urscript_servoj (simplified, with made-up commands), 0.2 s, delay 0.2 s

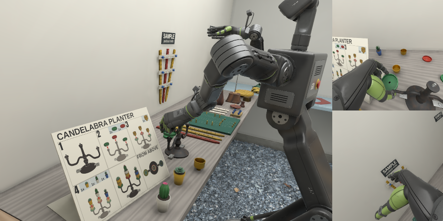R joints 67 35 -26 130 31 -88 115, 505 -121 570, 62 75 -23, 78 -61 13, 96, tips 15 -12 123, 21 106 124, 4 106 125, -13 107 122, -28 104 102. L joints 4 102 -47 138 4 -50 146, 352 373 150, 33 -30 -89, -69 -72 -2, 33, tips 15 -13 124, 16 -78 126, 6 -45 63, -10 -43 56, -22 -42 51. Torso joints 449. Base. Camera -260 1169 545, 60 -74 -29, -76 -65 9
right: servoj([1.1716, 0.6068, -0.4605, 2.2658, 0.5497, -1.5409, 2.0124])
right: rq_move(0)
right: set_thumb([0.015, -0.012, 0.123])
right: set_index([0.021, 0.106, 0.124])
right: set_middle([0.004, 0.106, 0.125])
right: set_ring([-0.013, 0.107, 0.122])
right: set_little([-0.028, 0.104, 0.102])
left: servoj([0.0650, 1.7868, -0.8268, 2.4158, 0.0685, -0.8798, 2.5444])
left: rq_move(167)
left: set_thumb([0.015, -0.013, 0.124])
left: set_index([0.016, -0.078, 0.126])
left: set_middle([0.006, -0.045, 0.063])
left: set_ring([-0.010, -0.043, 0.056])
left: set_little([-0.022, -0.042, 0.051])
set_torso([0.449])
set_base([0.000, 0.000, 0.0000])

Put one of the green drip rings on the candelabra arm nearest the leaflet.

left: servoj([0.0581, 1.7607, -0.8353, 2.4014, 0.0469, -0.8857, 2.5430])
left: rq_move(208)
left: set_thumb([0.016, -0.029, 0.123])
left: set_index([0.017, -0.062, 0.123])
left: set_ring([-0.010, -0.044, 0.055])
left: set_little([-0.021, -0.042, 0.051])
set_base([0.000, 0.000, -0.0001])
